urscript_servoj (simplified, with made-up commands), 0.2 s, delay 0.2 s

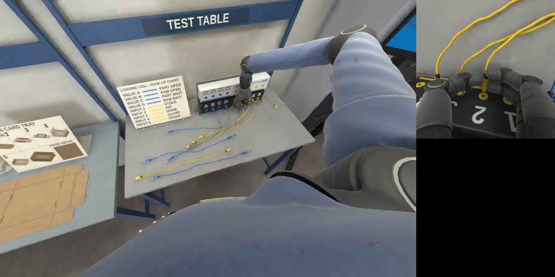R joints 88 49 -118 81 -62 -6 32, 817 -523 43, 5 -15 -99, -2 99 -15, 3, tips 0 -15 159, 15 9 161, -15 13 161. Torso joints 892. Base. Head -17 57. Camera 125 -29 844, 51 -15 -85, -29 -96 0
servoj([1.5322, 0.8480, -2.0675, 1.4070, -1.0876, -0.0978, 0.5582])
rq_move(250)
set_thumb([0.000, -0.015, 0.159])
set_index([0.015, 0.009, 0.161])
set_middle([-0.015, 0.013, 0.161])
set_torso([0.892])
set_base([0.000, 0.000, 0.0000])
set_head([-0.2988, 1.0009])

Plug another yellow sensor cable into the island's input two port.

servoj([1.5286, 0.8295, -2.0622, 1.3705, -1.0876, -0.0863, 0.5444])
rq_move(255)
set_thumb([0.000, 0.007, 0.144])
set_index([0.015, -0.009, 0.149])
set_middle([-0.015, -0.007, 0.149])
set_base([0.000, 0.000, -0.0004])
set_head([-0.2968, 0.9998])
